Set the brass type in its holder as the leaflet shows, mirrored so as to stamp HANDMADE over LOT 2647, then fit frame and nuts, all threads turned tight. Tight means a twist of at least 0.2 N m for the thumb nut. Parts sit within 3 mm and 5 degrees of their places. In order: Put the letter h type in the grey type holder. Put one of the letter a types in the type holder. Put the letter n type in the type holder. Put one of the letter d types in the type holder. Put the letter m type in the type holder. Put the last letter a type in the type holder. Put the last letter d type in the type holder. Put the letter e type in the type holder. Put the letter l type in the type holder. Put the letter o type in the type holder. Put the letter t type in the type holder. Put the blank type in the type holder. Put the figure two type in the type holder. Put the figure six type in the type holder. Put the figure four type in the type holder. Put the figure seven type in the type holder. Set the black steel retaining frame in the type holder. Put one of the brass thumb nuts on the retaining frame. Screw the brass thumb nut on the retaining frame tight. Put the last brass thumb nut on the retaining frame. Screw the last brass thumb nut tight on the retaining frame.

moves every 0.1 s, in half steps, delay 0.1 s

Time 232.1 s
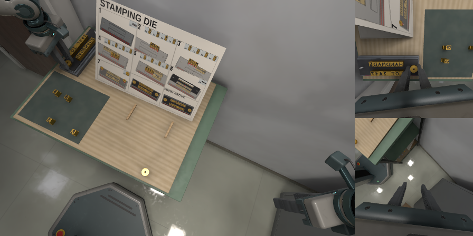C569 R585631241500600500598500518050e588575156 L411667362500600500453500412024e338573326

L501500499503658500500e506506503
L501500499501658499500
L501500499501658499500e506504503
L500500497500658500500
L499500499500658500500e506504503
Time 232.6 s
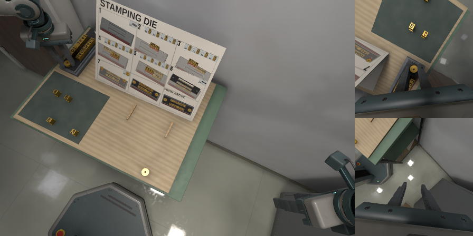C569 R585631241500600500598500518050e588575156 L411667362500600500401500489024e338574326

L499500499500658500500
L499500499500650500500
L499500499500610500500e504500501
hold
hold
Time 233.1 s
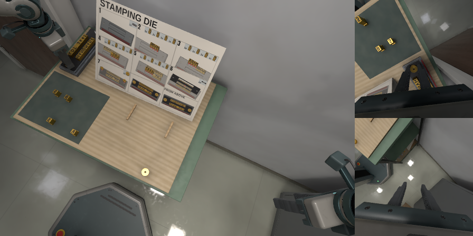C569 R585631241500600500598500518050e588575156 L411667362500600500434500575024e338575326

L499500499500510500500
hold
hold
hold
L499500499500452500510
